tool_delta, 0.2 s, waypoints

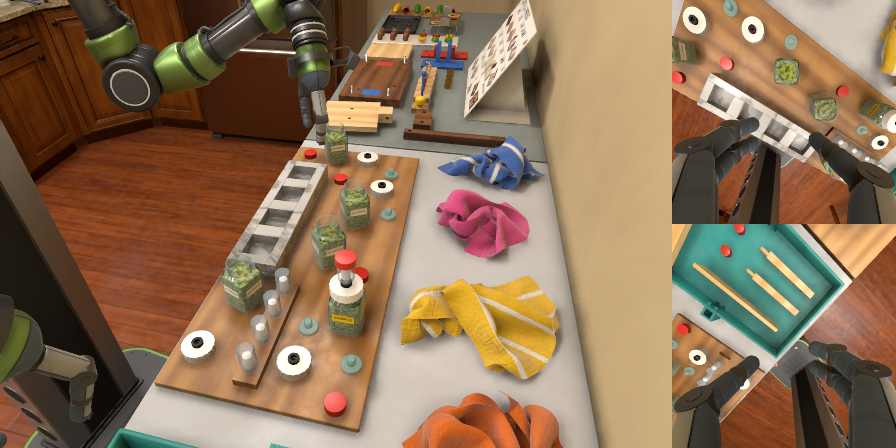R -286 400 212, 0 100 0, -86 0 -52, 53, tips 0 -36 146, 12 35 147, -12 35 147. L -48 399 785, 0 100 0, 23 0 -97, 54, tips 0 36 145, 12 -35 146, -12 -35 146. Base. Camera 650, -2 63 78, 100 3 0

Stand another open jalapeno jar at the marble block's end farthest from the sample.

R499502501500500507501t500500500i500501500m500501500 L497501502500500492500t500500500i500500500m500500500
